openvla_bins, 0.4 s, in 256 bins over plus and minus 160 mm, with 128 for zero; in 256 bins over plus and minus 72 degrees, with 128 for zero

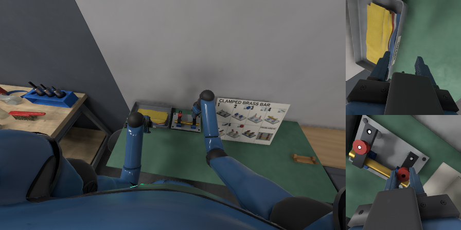R 162 0 826, -10 45 89, 83 -45 33, 28. L -155 76 742, 5 24 97, -6 97 -23, 58. Base. Head 9 54. Camera 1621, 0 -58 -81

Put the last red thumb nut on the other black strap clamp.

128 130 131 128 128 128 0 128 128 128 128 128 128 158 128 128 128 128 128
